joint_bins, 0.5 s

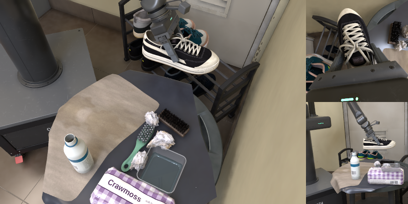R joints -107 80 -48 112 -35 -32 -96, 344 507 587, 42 36 -83, 78 -61 13, 80. Camera 892 230 1151, -55 19 -81, 32 95 1

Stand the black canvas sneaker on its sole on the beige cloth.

134 117 139 149 146 159 157 163
